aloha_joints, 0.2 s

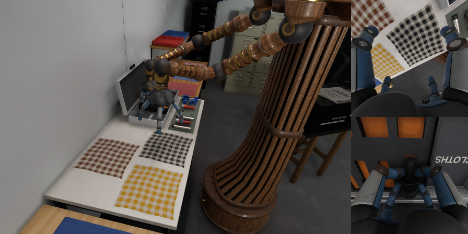R joints 34 60 -95 69 63 -76 5, 757 -196 881, 0 0 -100, 82 57 0, 52, tips 0 -27 177, 28 3 177, 2 45 178, -44 -3 177. L joints -50 48 79 105 -49 -107 46, 644 262 1030, 0 0 -100, 0 -100 0, 195, tips 0 110 179, 110 0 179, 0 -110 179, -110 0 179. Torso joints 535. Base. Camera 577 1213 1640, -1 -85 -53, -100 -3 6
[-0.878, 0.831, 1.386, 1.825, -0.863, -1.873, 0.810, 1.00, 0.000, 0.110, 0.179, 0.110, 0.000, 0.179, 0.000, -0.110, 0.179, -0.110, 0.000, 0.179, 0.591, 1.048, -1.653, 1.210, 1.091, -1.319, 0.090, 0.27, 0.000, -0.027, 0.177, 0.028, 0.003, 0.177, 0.002, 0.045, 0.178, -0.044, -0.003, 0.177, 0.535, 0.000, 0.000, 0.000]

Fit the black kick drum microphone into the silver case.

[-0.877, 0.831, 1.386, 1.824, -0.863, -1.873, 0.810, 1.00, 0.000, 0.110, 0.179, 0.110, 0.000, 0.179, 0.000, -0.110, 0.179, -0.110, 0.000, 0.179, 0.589, 1.048, -1.654, 1.210, 1.090, -1.318, 0.090, 0.19, 0.000, -0.026, 0.177, 0.027, 0.001, 0.177, 0.001, 0.044, 0.177, -0.043, -0.002, 0.177, 0.535, 0.000, 0.000, 0.000]
